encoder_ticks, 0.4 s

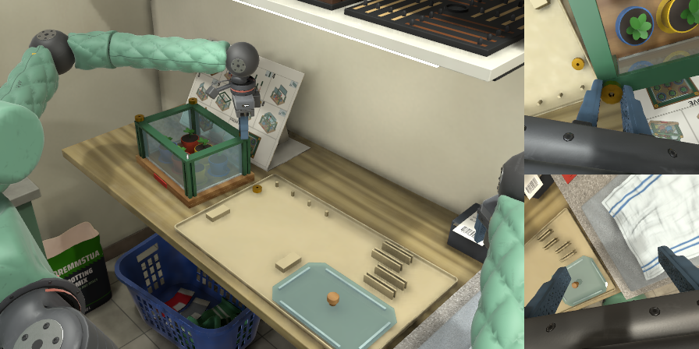R joints 113 80 -86 106 -80 93 -134, 679 -558 308, 31 14 -94, -27 -94 -23, 110. L joints 108 48 -102 100 102 -90 -160, 793 255 158, 0 0 -100, 51 86 0, 24. Torso joints 551. Base. Camera -44 -835 920, 53 64 -55, 77 -64 0
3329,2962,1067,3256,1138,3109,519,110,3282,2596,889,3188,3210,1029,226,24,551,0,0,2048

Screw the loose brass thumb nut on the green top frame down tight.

3329,2963,1067,3256,1138,3109,519,110,3282,2595,888,3187,3210,1029,226,35,551,0,0,2048
